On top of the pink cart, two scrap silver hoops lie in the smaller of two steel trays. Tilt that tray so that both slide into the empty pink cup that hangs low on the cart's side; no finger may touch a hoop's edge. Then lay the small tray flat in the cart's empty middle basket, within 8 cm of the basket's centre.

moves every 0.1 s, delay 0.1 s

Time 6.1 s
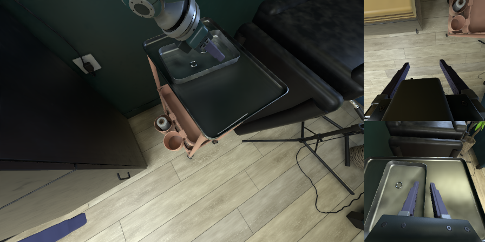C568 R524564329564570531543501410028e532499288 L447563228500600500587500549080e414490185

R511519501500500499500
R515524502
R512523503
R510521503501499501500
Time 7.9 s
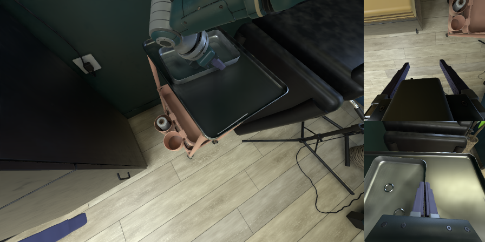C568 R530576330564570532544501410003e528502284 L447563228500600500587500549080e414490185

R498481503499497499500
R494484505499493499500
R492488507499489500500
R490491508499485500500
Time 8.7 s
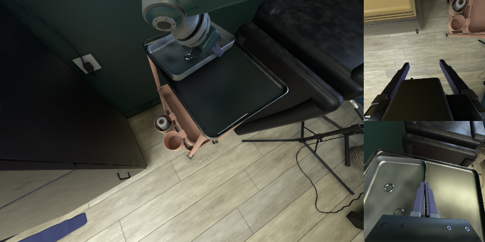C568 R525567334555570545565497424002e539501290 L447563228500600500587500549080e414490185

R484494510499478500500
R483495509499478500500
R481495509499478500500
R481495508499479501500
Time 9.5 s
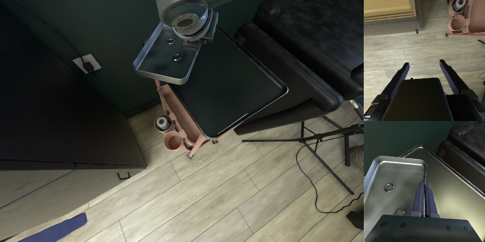C568 R512563341523571566596495472002e549498294 L447563228500600500587500549080e414490185

R481495504500478501500
R481496503500479502500e512490506
R481496502500479502500
R480497501499479502500
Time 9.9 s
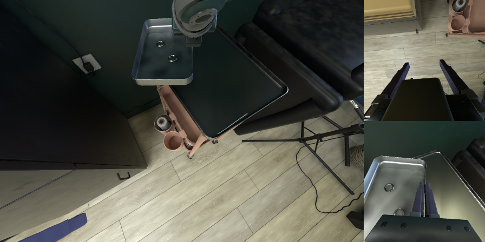C568 R504561342500572570600496504002e554494296 L447563228500600500587500549080e414490185

R480497499499478503500
R480497498499478503500
R481497497500479503500
R481497496500479503500
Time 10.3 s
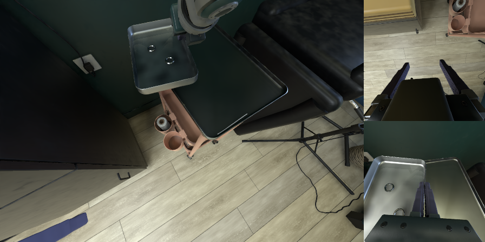C568 R496561342478572566594499533002e559492298 L447564228500600500587500549080e414491185

R481497494501479504500
R481497493502479504500
R481497491503479505500
R480496490503479505500
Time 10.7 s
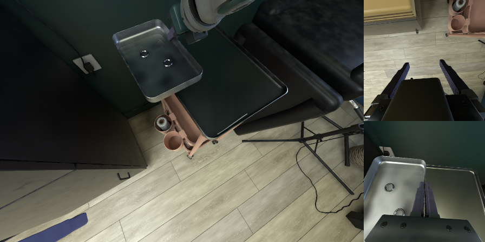C568 R490560340460570560584501555002e562490298 L447564228500600500587500549080e414491185

R481496489503479506500
R481495488504480506500
R481495486506481506500
R479493483507481507500
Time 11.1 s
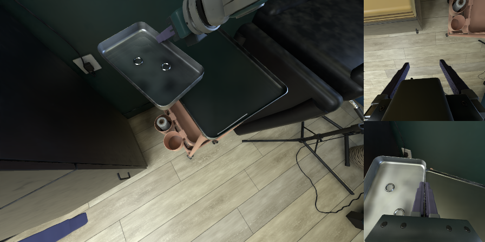C568 R482558335438562548563503578002e564490297 L447564228500600500587500549080e414491185

R478492481508481508500
R476491477508483510500
R475489473509486511500
R474487467511491512500
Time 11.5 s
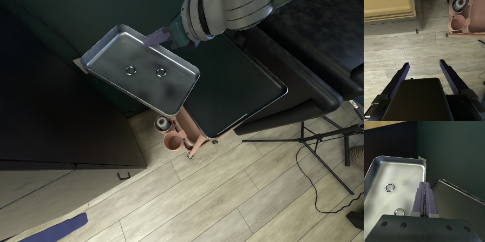C568 R474556329424552539545499589002e565495294 L447564228500600500587500549080e414491185

R474486463512496513500
R478489461512504513500
R483493462510511511500
R489495466508517509500
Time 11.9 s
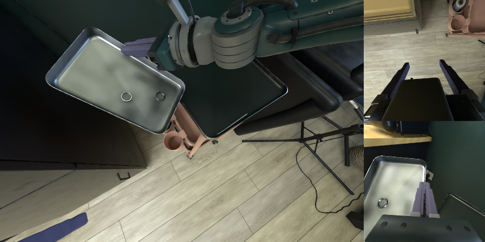C568 R464551315414533540539492592002e565508281 L447564228500600500587500549080e414491185

R493494470507519507500
R496493473506519505500
R499493474505519504500
R500493477503518503500
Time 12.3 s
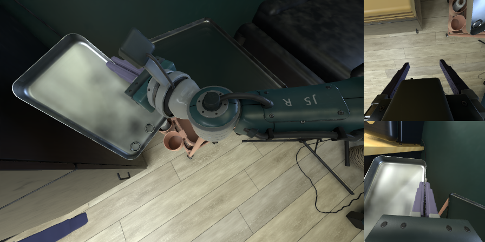C568 R461549302426519565563487576002e557520259 L447564228500600500587500549080e414491185

R501494480502515503500
R501495486502510502500
hold
R500499498500501500500
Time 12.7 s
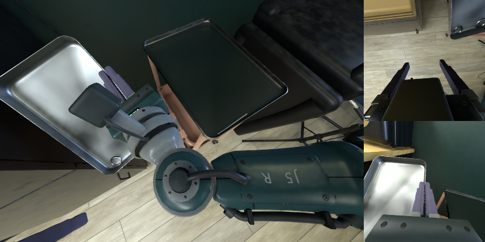C568 R462547295439514578577486563002e551521250 L447564228500600500587500549080e414491185

hold
hold
hold
R500502500 L500502500
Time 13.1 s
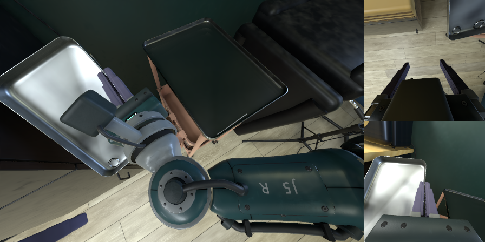C568 R462547295439514578577486563002e551521250 L447564228500600500587500549080e414491185

R500505500e500506501 L500506500e500506500
R500510500e500512501 L500511500e500512500
R500514500e501517500 L500515500e500516500
R500518500e500520500 L500518500e500519500
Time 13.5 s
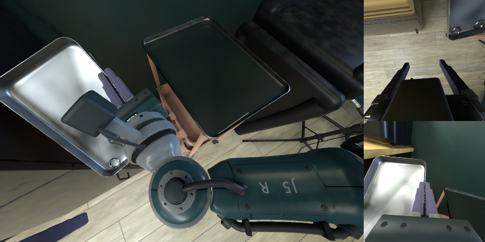C568 R462547295439514578577486563002e551520250 L447564228500600500587500549080e414490185

R500522500e500522500 L500522500e500522500
R500526500e499524500 L500526500e501525500
R500528500e498524500 L500529500e501526500
R500528500e498524500 L500528500e501525500
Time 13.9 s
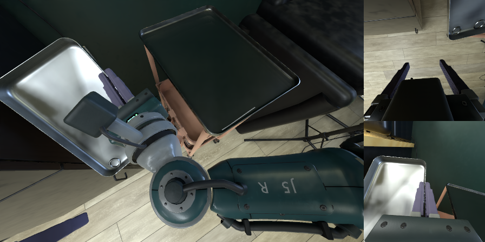C568 R462548295439514578577486563002e551521250 L447565228500600500587500549080e414491185

R500525500e499523500 L500525500e500524500
R499522501e500523500 L500523500e500523500
R499522501e500523500 L500523500e500523500
R500522500e500523500 L500522500e500523500
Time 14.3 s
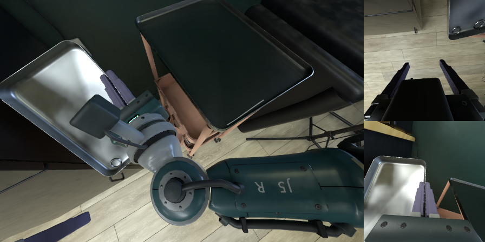C568 R462549295439514578577486563002e551521250 L447565228500600500587500549080e414491185

R500523500e500523500 L500523501e500523500
R500522500e500523500 L500522500e500523500
R500522500e500523500 L500522500e500523500
R500522500e500523500 L499523500e500523500
